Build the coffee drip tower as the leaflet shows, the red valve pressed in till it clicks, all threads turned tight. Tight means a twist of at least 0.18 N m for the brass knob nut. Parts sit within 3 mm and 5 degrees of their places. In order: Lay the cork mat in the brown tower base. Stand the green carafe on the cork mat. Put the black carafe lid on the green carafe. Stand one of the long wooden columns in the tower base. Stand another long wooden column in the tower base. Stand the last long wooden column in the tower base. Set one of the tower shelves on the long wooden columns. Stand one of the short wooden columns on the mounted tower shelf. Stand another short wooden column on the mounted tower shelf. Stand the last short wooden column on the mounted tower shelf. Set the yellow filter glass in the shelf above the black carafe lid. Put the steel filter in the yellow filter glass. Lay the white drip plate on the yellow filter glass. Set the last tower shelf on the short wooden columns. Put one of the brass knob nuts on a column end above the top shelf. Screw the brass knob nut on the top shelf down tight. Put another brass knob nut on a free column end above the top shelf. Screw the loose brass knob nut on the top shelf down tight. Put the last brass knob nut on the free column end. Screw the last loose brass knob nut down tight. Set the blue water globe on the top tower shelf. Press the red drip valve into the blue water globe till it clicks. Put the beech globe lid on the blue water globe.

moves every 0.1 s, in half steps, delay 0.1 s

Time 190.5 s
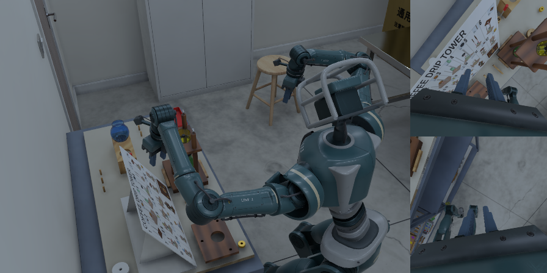C538 R573749622485599509548499588021e647720640 L448737520481597517568500573036e488723454

hold
hold
hold
L490496488500500500536
L477492472
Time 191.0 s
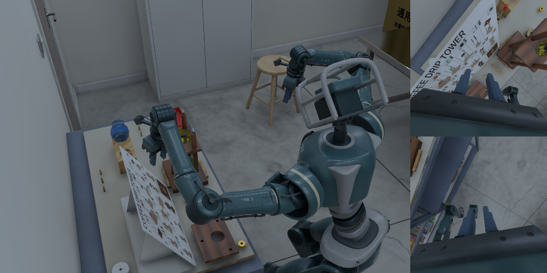C538 R573749622485599509548499588021e648720640 L448737520481597517568500573036e488723454

L456500453501506501500
L439510436504512504500
L427516431509520508500
L420516433510528510500
L418514436513530510500
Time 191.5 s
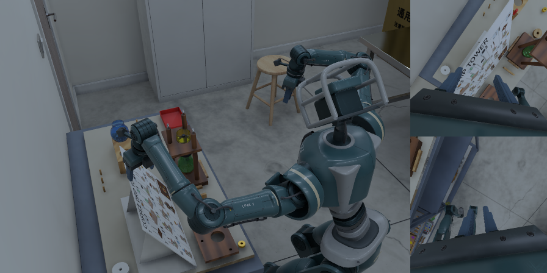C538 R573749622485599509548499588021e648720640 L433739505480595524576500564072e489728449

L416514440514532508500
L418516444514532508500
L422522445513530510500
L438532449513526507500
L452544452511522505500
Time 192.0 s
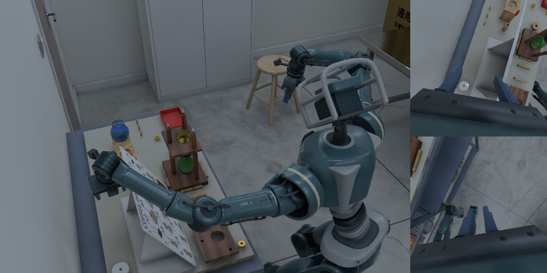C538 R573749622485599509548499588021e648720640 L413743490483590541591499542072e487729452

L468558453506514503500
L480570454
L495580453
L506590453500500503500
L516594454
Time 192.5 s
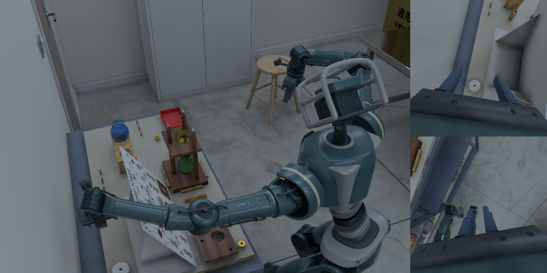C538 R573749622485599509548500588021e648720640 L406760476486587547595499532072e485734454

L523596458
L526596464
L526598464
L526594464
L522588468
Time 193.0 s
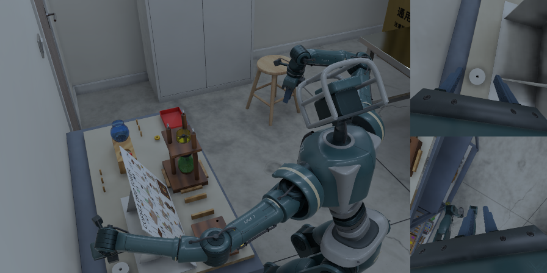C538 R573749622485599509548500588021e648720640 L412790464485587547595499532072e495746437

L514566483
L507542496
L503520500
hold
hold
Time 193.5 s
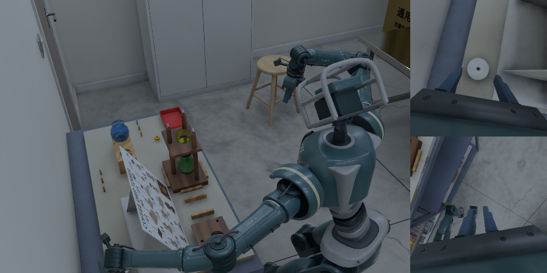C538 R573749622485599509548499588021e648720640 L415803461485587547595499532072e498748433

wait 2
L495514511
L491528521
L491530521
L493526516
L497518509
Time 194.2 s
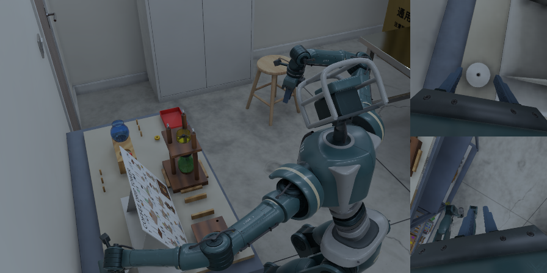C538 R573749622485599509548499588021e648720640 L413808465485587547595499532072e496748435

L499510507
hold
hold
L500500500501500499482
hold
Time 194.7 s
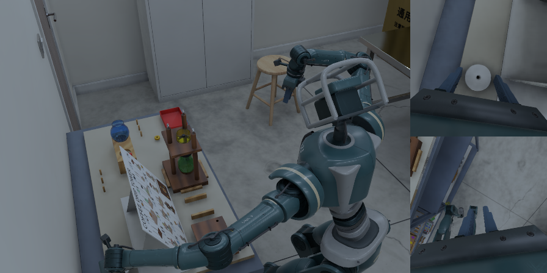C538 R573749622485599509548499588021e648720640 L413810466485587547595499532072e495749436

L500500500500500500500
hold
hold
hold
L500486500
L500472500
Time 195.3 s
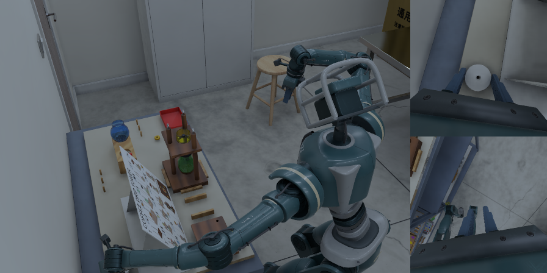C538 R573749622485599509548499588021e648720640 L413810466485587547595499532057e495749436

L500466500
L500470500
L500482500
hold
hold
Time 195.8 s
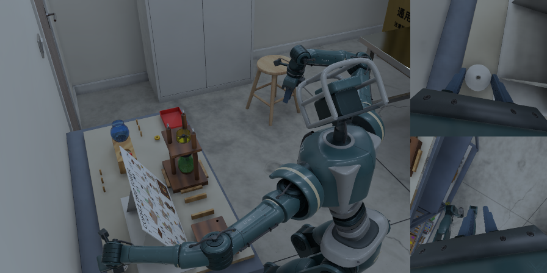C538 R573749622485599509548499588021e648720640 L413803466485587547595499532057e496748435

hold
L499478501
L497454503
L497426509
L495408514
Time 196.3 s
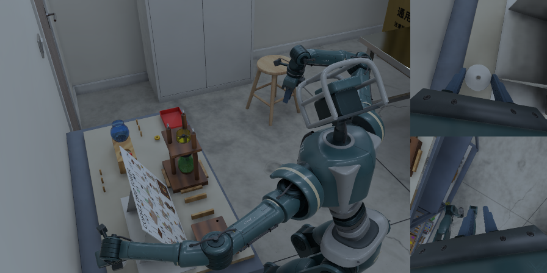C538 R573749622485599509548499588021e648720640 L413796466485587547595499532057e496747435

L492398517500496500500
L491396519500494500500
L492396520500490500500
L495400523500488500500
L499408527500490500500
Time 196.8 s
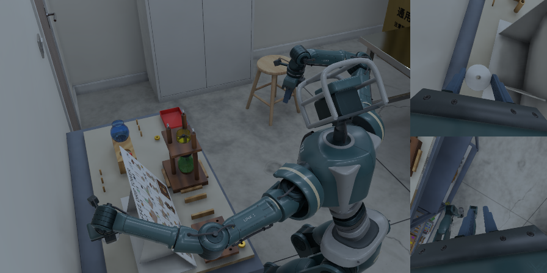C538 R573749622485599509548499588021e648720640 L411768471482587546593499537057e492743440

L504418534500490500500
L512428542500488500500e495474511
L521432553500488500500
L530438564500488500500
L534446571500486500500
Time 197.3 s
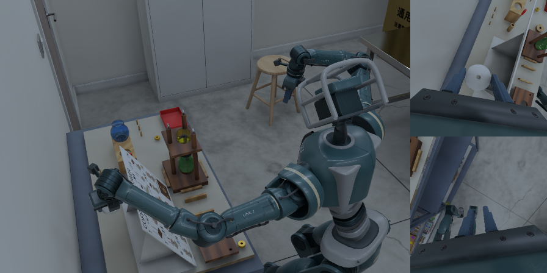C538 R573749622485599509548499588021e648720640 L413748481478587544589499546057e490736444

L539454575500486500500
L545460581501486499500
L547468586501486499500
L549474588500486500500
L552480588500484500500
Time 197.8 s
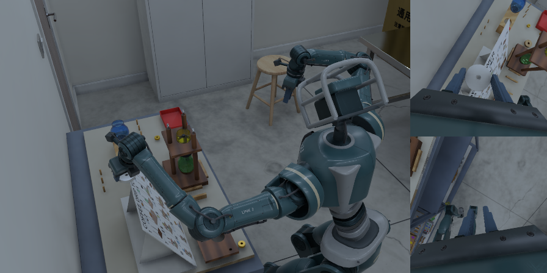C538 R573749622485599509548499588021e648720640 L426735505472587540581499559057e489734447

L552484588501484499500e493482521
L555486591501484499500
L555488591501484499500
L555492591500484500500
L552494588500484500500
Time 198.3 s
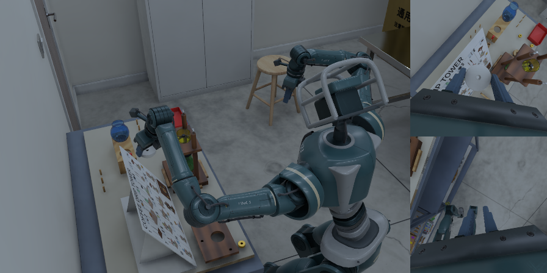C538 R573749622485599509548499588021e648720640 L439732528466587536572499570057e486728455

L552496591503486500500
L552498591503486500500e493468560
L553500592500486500500
L552502593500486500500
L546512594500486500500
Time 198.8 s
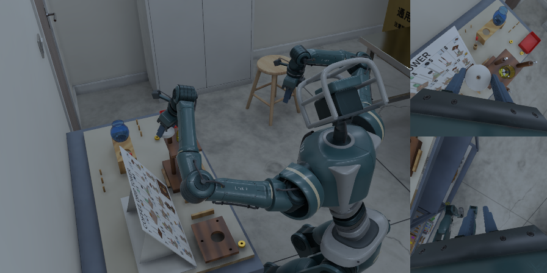C538 R573749622485599509548499588021e648720640 L453731552461587531561499579057e483721471

L542518589501486499500
L533528581501488499500
L522540573500490500500
L513556568500490500500
L507568562500490500500
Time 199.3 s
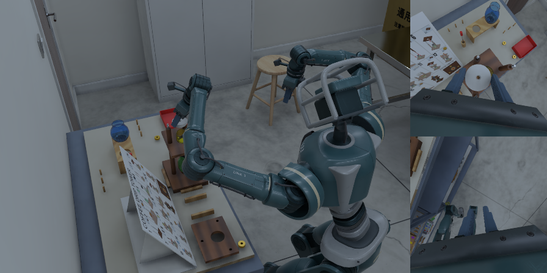C538 R573749622485599509548499588021e648720640 L463739578458587525550500587057e484717492

L504562542500492500500
L502548521501494501500e499510516
L502526507
hold
hold
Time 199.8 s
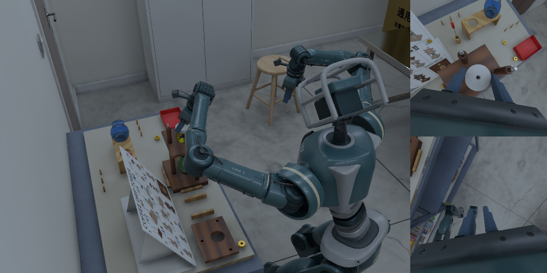C538 R573749622485599509548499588021e648720640 L464751586456587523545500589057e484721500

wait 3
L499498501
hold
L500498500
hold
hold
L501508499
L503516497497500500500
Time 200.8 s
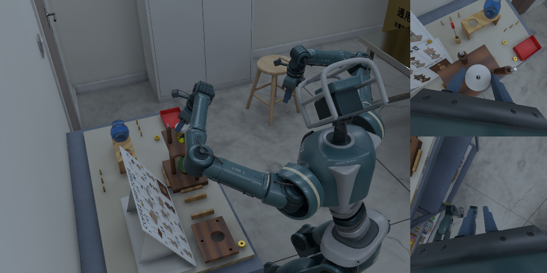C538 R573749622485599509548499588021e648720640 L464751586456587523545499589057e484721501

L503516497
L501512499
L499510499
L500510500
L500510500
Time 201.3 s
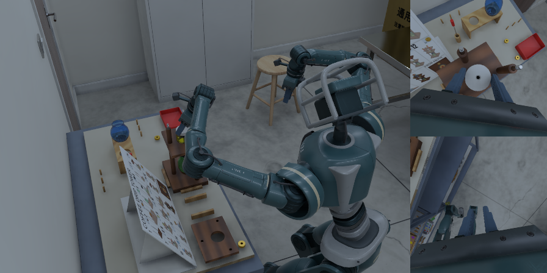C538 R573749622485599509548499588021e648720640 L464754585456587522545501589057e483722500

L500510500
hold
L500502500
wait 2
L500500500500500500512
hold
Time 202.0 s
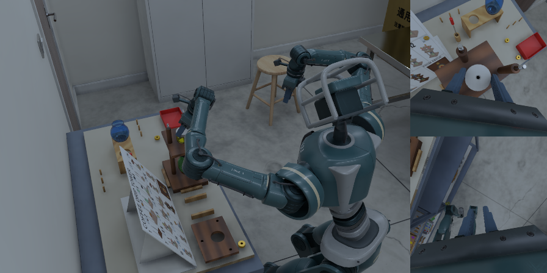C538 R573749622485599509548499588021e648720640 L464756585456587522545500589057e483723500

hold
hold
R503504503500496500520 L504492498
R507512510499490499500 L511478494
R513522515499482499500 L508472486499506499500
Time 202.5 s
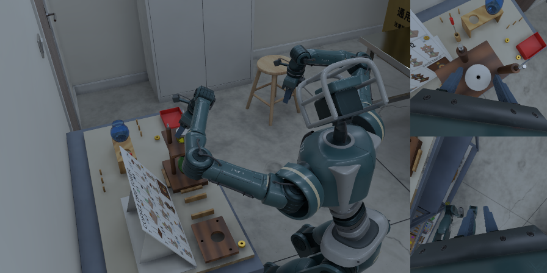C538 R573750622485599508547499588027e648720640 L464756585456587522545501589069e483723500

R518530522498474496500 L494476478498516496500
R520532525498468496500 L479482469497524494470
R520532525498466496500 L472486463496532493500
R520532525498464496500 L471488458494536492500
R519532524498464496500 L472492460491536492500
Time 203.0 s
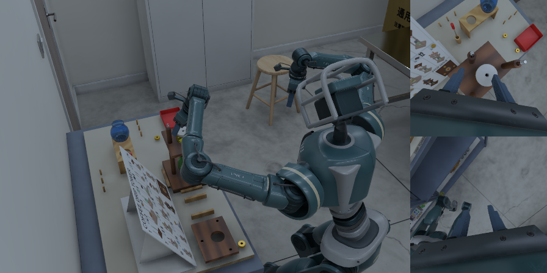C538 R578757628487599503523500597041e654727641 L462750578464589527560500580058e482723492

R519532524500466494500 L476500458491536492500
R520530522501466496500 L486506457493536493500
R519528521501464496500 L493514455491538495500
R518528522501464496500 L503522459491538495500
R519530524500466494500 L509526462490536496500
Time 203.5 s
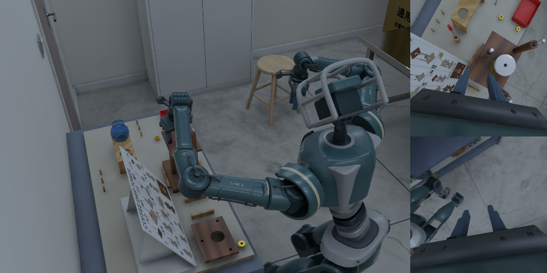C538 R583766635491600499489500599041e660734641 L457750566481593530584500555039e480727481

R519530524500466494500 L515528461490536496500
R519528524501466496500 L517526461490536496500
R520528525501466496500 L517526461490536496500
R520530525501464496500 L519524463489536497500
R520532525503464497500 L519524463489536497500
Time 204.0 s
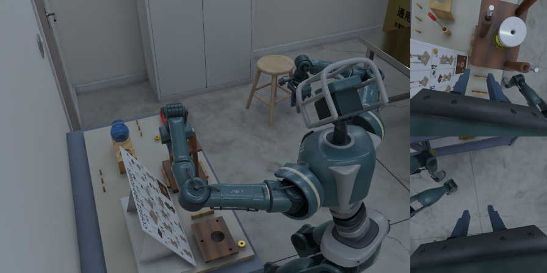C538 R588774641496600497458501591041e663738640 L461758556494596526597500522039e480732473

R521534528503466497500 L517524461489538500500
R522534529504466496500 L517524461489538500500
R520530525503472497500 L517524461489536500500
R515524519501478499500 L519524460489536500500e505504477
R509514511501486499500 L519524460490536502500e506504473
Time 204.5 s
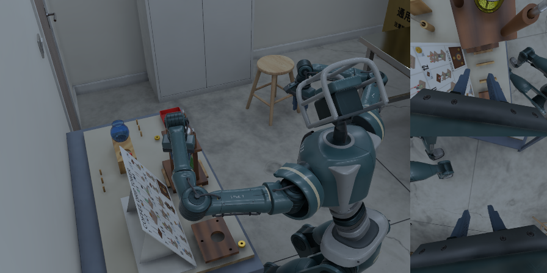C538 R594782648499600499433501574041e668741638 L466763546502598517600500490039e481735467

L519524460492536503500
L519528457489536503500
L519528457489536503500
L517532461490536504500
R500500500 L516538463492534506500
